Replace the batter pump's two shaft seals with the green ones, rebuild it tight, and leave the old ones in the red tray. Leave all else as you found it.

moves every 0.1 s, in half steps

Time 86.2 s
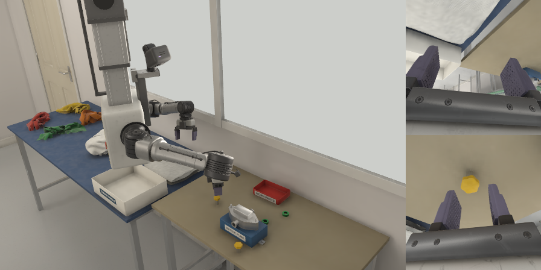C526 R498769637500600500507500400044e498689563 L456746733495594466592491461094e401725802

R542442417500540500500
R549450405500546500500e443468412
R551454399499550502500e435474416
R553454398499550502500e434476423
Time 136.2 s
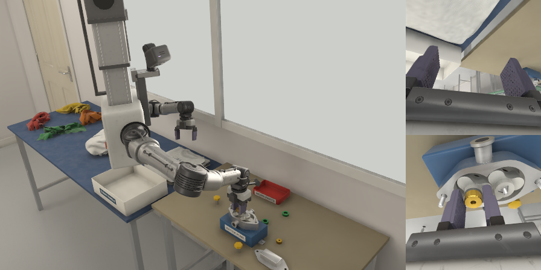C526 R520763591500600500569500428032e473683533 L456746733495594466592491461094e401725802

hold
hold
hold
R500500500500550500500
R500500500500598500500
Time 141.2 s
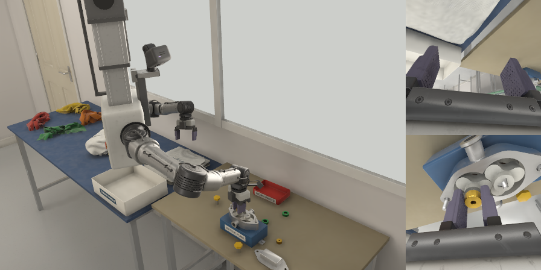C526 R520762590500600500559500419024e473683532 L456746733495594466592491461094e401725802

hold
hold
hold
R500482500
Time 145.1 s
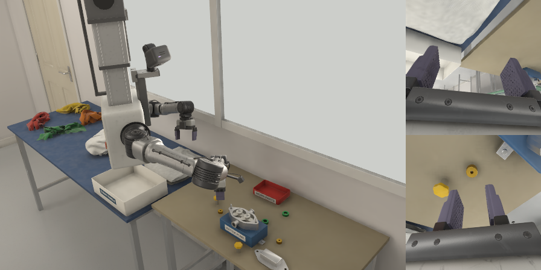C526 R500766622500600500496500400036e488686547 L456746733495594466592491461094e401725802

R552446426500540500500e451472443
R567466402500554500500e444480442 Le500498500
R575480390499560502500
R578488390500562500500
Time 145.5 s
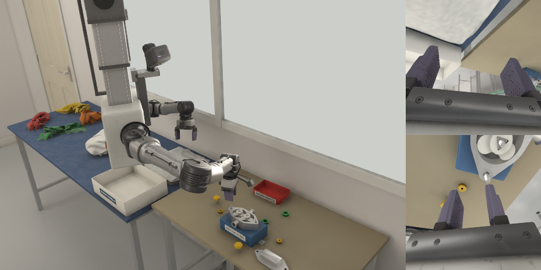C526 R513756603500600500460500408036e476681535 L456746733495594466592491461094e401725802

R577498394500560500500
R569512404500554500500
R546536434500536500500
R523556467498520499500
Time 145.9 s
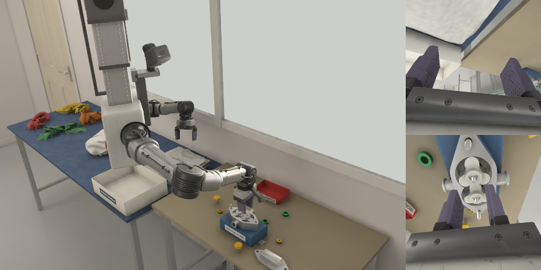C526 R526758584500600501430500429036e471683531 L456746733495594466592491461094e401725802

R508554491
R503538500498500499479e513504509
R500520500
R500506500500500500500
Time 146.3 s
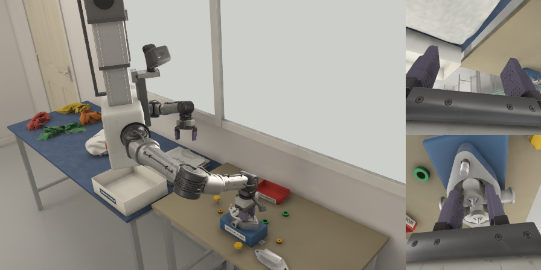C526 R527766582500600500428500431036e473685532 L456746733495594466592491461094e401726802

hold
hold
hold
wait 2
R500486500
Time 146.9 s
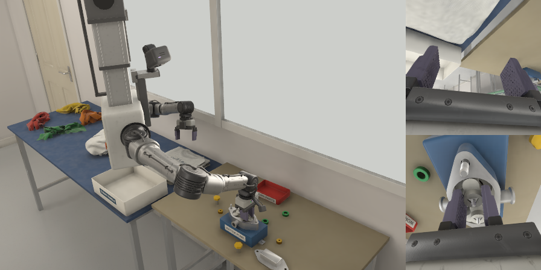C526 R527766582500600500428500431026e473685532 L456746733495594466592491461094e401726802

R500470500
R500452500
R500442500
R500436500
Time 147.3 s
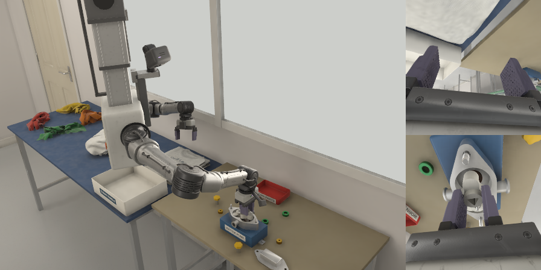C526 R527759582500600500428500431026e471683531 L456746733495594466592491461094e401726802

R499436504
R497442516
R498452533
R494482563e532484524
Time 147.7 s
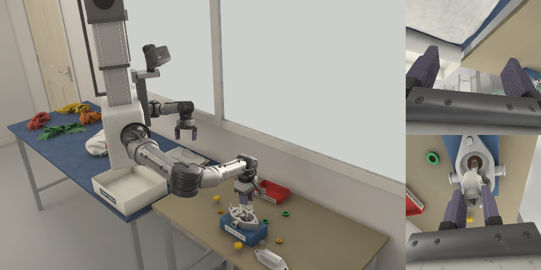C526 R527747584500600500428500431026e470680530 L456746733495594466592491461094e401726802

R492512590
R489536606
R488548613
R487552615e573512578
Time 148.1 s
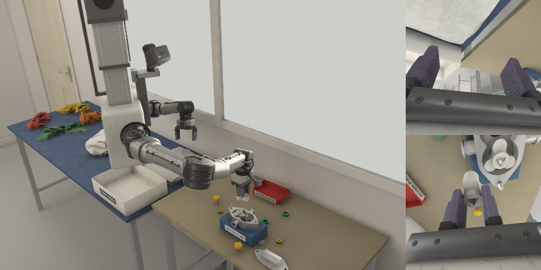C526 R525750603500600500428500431026e482680541 L456746733495594466592491461094e401725802

R488554613
R490564602
R490574586
R492584559
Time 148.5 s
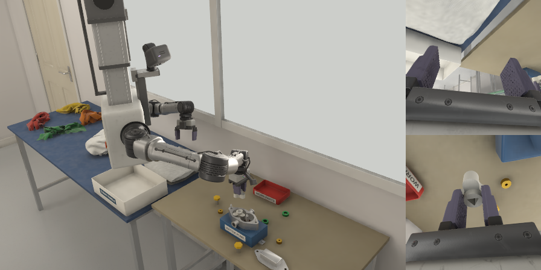C526 R523763625500600500428500431026e495686557 L456746733495594466592491461094e401725802

R496588533e524540546
R498580512
R500564503
R501542498
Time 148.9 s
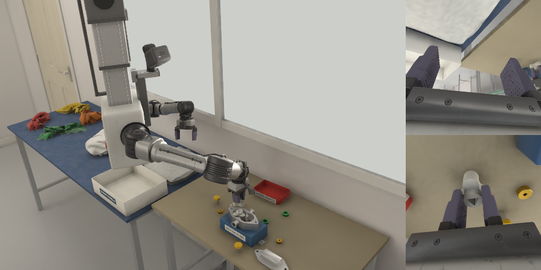C526 R522781631500600500428500431026e499694565 L456746733495594466592491461094e401725802

R500528500
R500512500
hold
hold
R501502498500500500510
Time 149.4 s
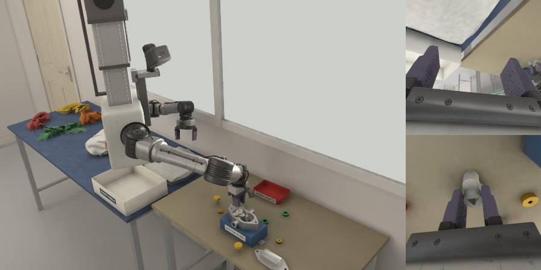C526 R522784632500600500428500431026e499696566 L456746733495594466592491461094e401725802

hold
hold
R500500500
hold
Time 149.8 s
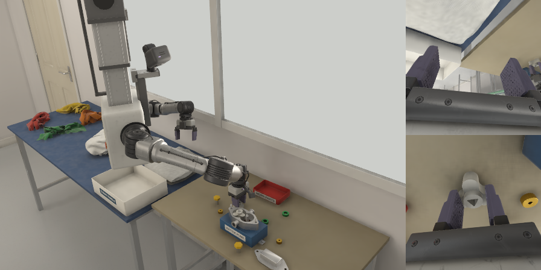C526 R522785631500600500428500431036e499696566 L456746733495594466592491461094e401725802

hold
R500500500
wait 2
R500486500
R500470497
R501448490
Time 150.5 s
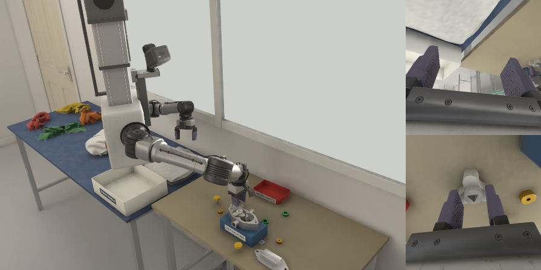C526 R522782631500600500428500431036e498694565 L456746733495594466592491461094e401725802

R498436475
R498430446
R495434420e454460421
R494436403e443458415
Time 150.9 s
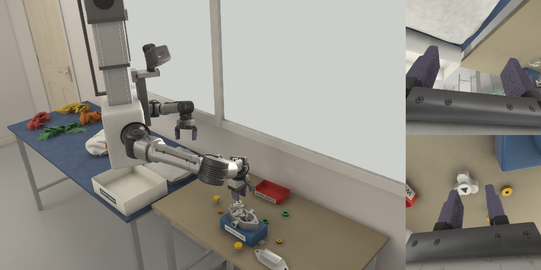C526 R522768621500600500428500431036e492687553 L456746733495594466592491461094e401725802

R493438400
R495440398
R493446400
R494482411
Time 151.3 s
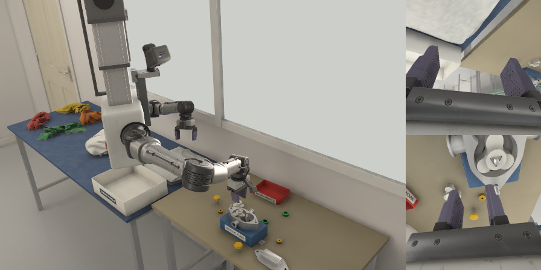C526 R520756601500600500428500431036e478682536 L456746733495594466592491461094e401725802

R496520428
R497546458
R499550483
R500542497
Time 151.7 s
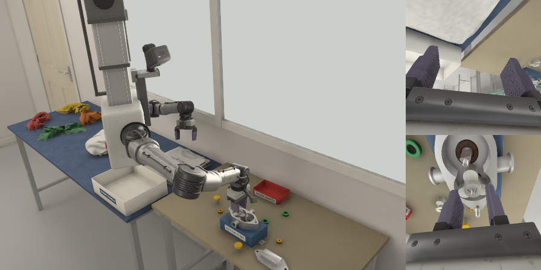C526 R519762590500600500428500431036e472684532 L456746733495594466592491461094e401725802

R502530501498500499479
R500516500
R500506500500500500500
hold
